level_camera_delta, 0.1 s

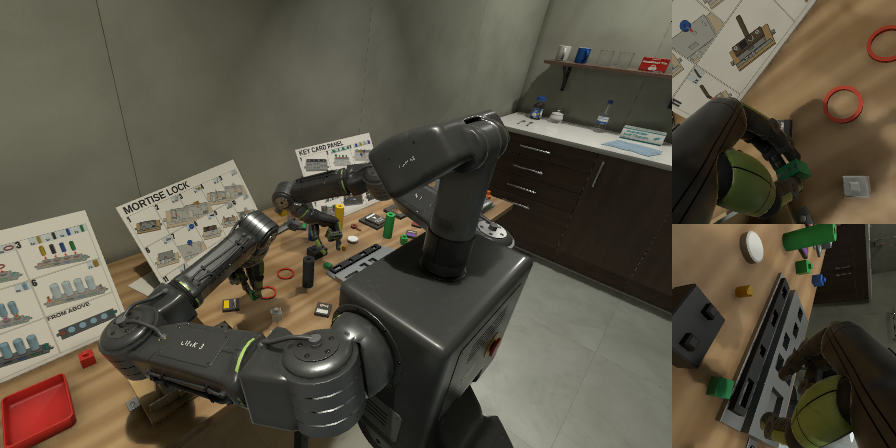R 27 628 936, 36 82 -45, 79 -1 61, 20, tips 15 22 124, 15 72 125, 6 43 74, -10 40 66, -22 39 59. L -164 609 704, 16 98 -14, 68 -21 -70, 9, tips 15 -35 124, 24 -58 125, 6 -58 125, -10 -43 56, -22 -41 51. Base. Camera 703, 3 50 87, 100 -7 0

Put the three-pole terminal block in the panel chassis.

R503502504500500500499t500500500i500500500m500500500r500500499l500500500 L502500504499500501491t501481493i498510496m500510495r500500499l501501501 B500499500
